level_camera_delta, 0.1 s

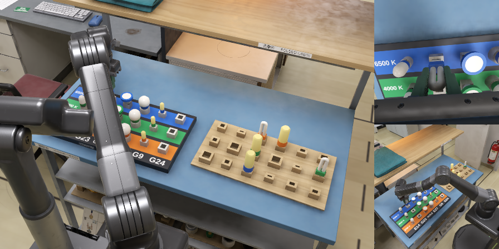R -302 1026 1240, 1 100 3, 93 0 -37, 25. Base. Camera 1997, 1 71 70, 100 -1 0

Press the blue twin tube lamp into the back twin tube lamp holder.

R500504500500500500475 B500500500
